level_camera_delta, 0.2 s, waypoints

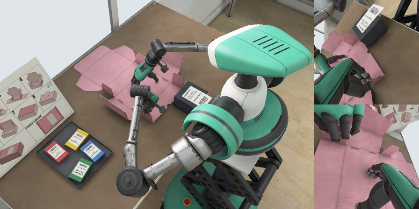R -17 1136 949, 21 97 9, -90 23 -38, 83, tips 15 -2 124, 21 97 125, 4 95 125, -12 97 122, -28 97 106. L -16 1102 774, -25 96 -7, -57 -21 -79, 0, tips 16 -37 124, 22 -51 126, 4 -52 124, -12 -50 122, -28 -49 109. Base. Camera 1164, 2 80 59, 100 -3 0

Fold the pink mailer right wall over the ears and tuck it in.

R501506501500500497503t500500500i500498501m500508501r500500500l500500500 L483492511496500495500t502484494i498510496m500501500r501504498l500500500 B500500500
